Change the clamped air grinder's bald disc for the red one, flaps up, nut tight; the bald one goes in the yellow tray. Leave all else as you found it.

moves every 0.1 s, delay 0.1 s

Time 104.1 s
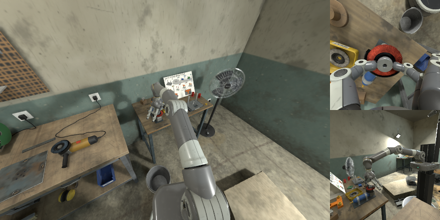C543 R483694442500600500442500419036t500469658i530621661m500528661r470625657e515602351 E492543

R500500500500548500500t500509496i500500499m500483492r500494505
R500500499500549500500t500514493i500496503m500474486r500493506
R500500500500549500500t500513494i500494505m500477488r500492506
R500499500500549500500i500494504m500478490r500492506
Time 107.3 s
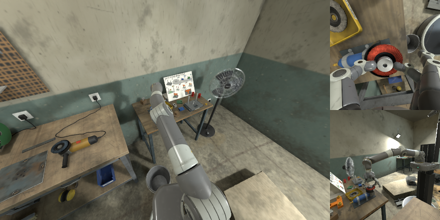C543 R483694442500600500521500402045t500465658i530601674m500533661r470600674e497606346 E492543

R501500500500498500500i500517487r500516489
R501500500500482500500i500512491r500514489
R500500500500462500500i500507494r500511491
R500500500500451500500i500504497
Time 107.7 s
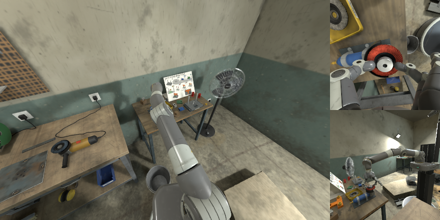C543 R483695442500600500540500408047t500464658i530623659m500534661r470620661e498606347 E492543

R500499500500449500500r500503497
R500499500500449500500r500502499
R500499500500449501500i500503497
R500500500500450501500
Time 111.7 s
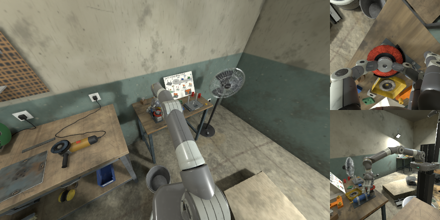C543 R483695442500600500419500559032t500471658i530605671m500526659r470603673e509602349 E492543

R500499500500551500500i500494503r500505497
R500499499500552500500t500513494i500496502m500479490
R500499499500552500500
R500499500500551500500i500497501
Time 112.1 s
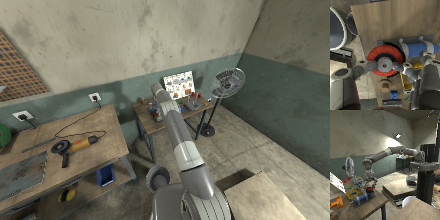C543 R483695442500600500486500599032t500471658i530598675m500526660r470606672e506602349 E492543

R499499500500551500500m500480490
R499499500500551500500
R500499500500551500500
R500499500500551500500
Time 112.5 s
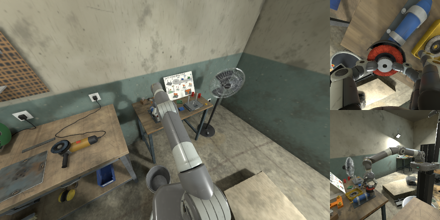C543 R483695442500600500560500580032t500471658i530595676m500526660r470608671e503603348 E492543

R500499500500551500500
R499499500500551500500
R499500500500546500500
R500499500500527500500
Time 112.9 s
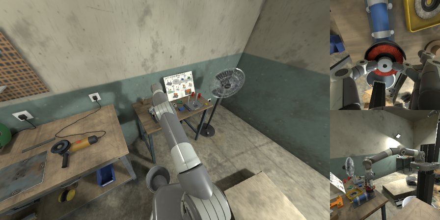C543 R483695442500600500599500514032t500471658i530595676m500527660r470608671e500604347 E492543

R500499500500509500500
hold
hold
R499499500500506500500
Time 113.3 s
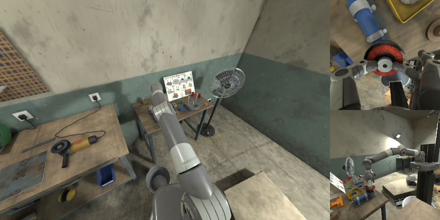C543 R483695442500600500600500498032t500471658i530595676m500527660r470608671e500604347 E492543

R500499500500514500500
R500499500500517500500
R500499500500517500500
R500499500500517500500
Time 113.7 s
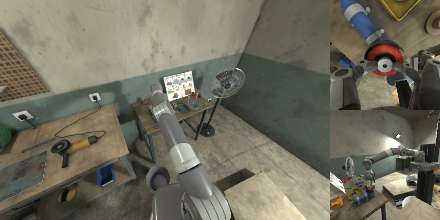C543 R483695442500600500598500479032t500471658i530595676m500527660r470608671e499604347 E492543

R500499500500517500500
R500499500500517500500
R500499500500517500500
R499499500500517500500
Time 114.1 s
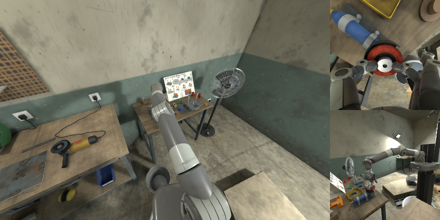C543 R484695442500600500589500455032t500471658i530595676m500526660r470608671e498605347 E492543

R499499500500517500500
R500499500500518500500
R500499500500518500500
R500500500500518500500
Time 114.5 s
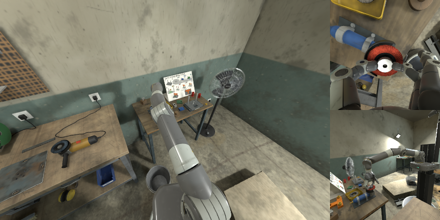C543 R483695442500600500575500434032t500471658i530595676m500527660r470608671e498605346 E492543

R500500500500518500500
R500500500500518500500
R500500500500518500500i500499500m500478489
R499500499499519500500
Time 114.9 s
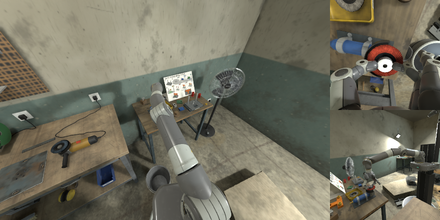C543 R484694443500600501556500417032t500471657i530595676m500527660r470608671e497606346 E492543

R497500498499518500500
R497500498500518500500
R496500498500517500500
R497500499500511499500
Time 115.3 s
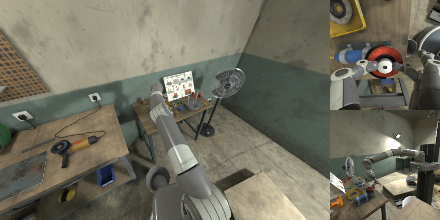C543 R484694443500600500532500405032t500472657i530594676m500527659r470608671e496606346 E491543

hold
hold
R500500500500500500500
hold
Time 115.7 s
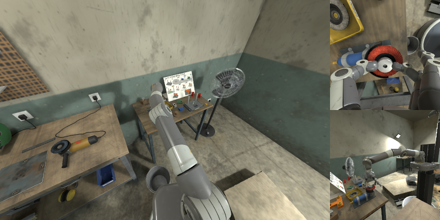C543 R484694443500600500527500404032t500472657i530594676m500527659r470608671e496606346 E492543

hold
hold
R500500500500500500500
hold
hold
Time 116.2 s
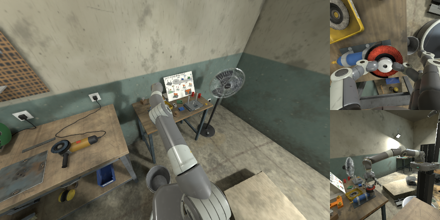C543 R484694443500600501528501404032t500472657i530594676m500527659r470608671e496606346 E492543

hold
Rt500512495
Rt500506498m500489496
Rt500499500m500499500
Rt500498500m500501500
Rt500497500m500502500
Rt500496500m500503500
Rt500494500i500510495m500506500r500506496
Rt500494500i500520489m500506500r500507495
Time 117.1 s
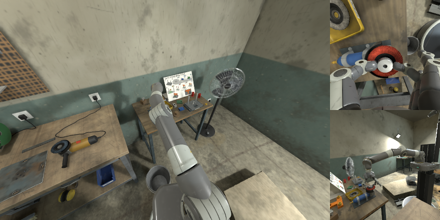C543 R484694443500600501528500404039t500468657i530594676m500530660r470608671e496606346 E492543

Rt500496500i500518490m500504500
Ri500516490m500501500r500511491
Ri500512491
R499491499t500500501i500511492r500509493
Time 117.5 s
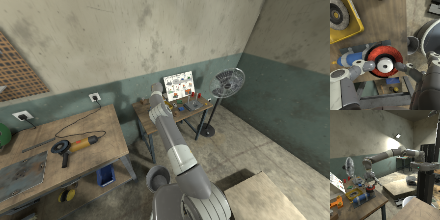C543 R484694443500600500528500404048t500463657i530615665m500535660r470615665e496606346 E492543

R499478499r500509492
R499472496503494500500r500505496
R501474493506485501500i500501499r500504497
R502475490509478501500t500498503m500504507
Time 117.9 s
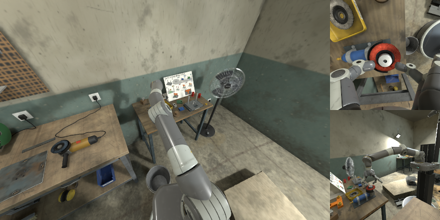C543 R484686441499600504534504406048t500463658i530624658m500535660r470624658e493595341 E491543

R504475488512473499500t500494511m500508516
R504475485514469498500t500481517i500501499m500520516
R504474484515466496500t500476515m500518510
R505472483517464494500t500481508m500516504
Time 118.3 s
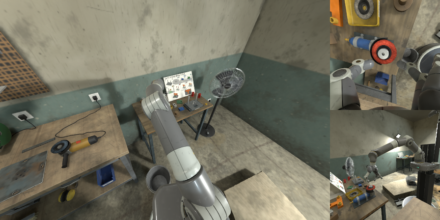C543 R485675437495597522571519432073t500453671i530624657m500549676r470624658e494570327 E492543

R505471483518463492500
R505470483519463489500
R505472484520465488500
R505474484519468487500
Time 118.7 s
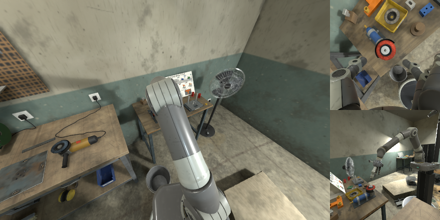C543 R487662430488589545598519488100t500437676i530625657m500560678r470624658e506550311 E492543

R505478487516474488500
R503484491512481491500
R501491495507489494500
Rt500499500
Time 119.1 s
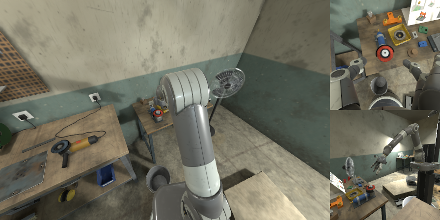C543 R488653425483579559596501526099t500438676i530625657m500560678r470624658e516543303 E492543

hold
R500500501
hold
hold
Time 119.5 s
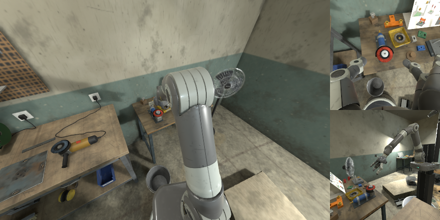C543 R488652425483579559596500528100t500437676i530625657m500560678r470624658e515543303 E492543

hold
hold
hold
hold
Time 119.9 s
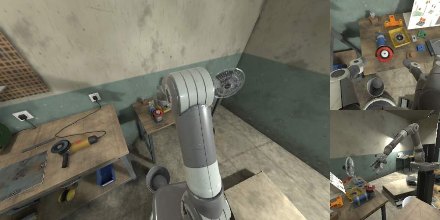C543 R488652425483579559596500528100t500437676i530625657m500560678r470624658e516543303 E492543

hold
hold
hold
hold
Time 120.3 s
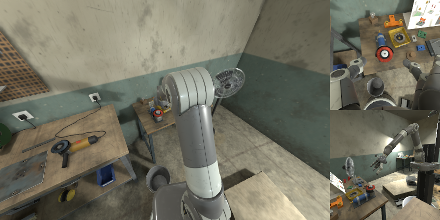C543 R488652425483579559596500528100t500437676i530625657m500560678r470624658e516543303 E492543

done
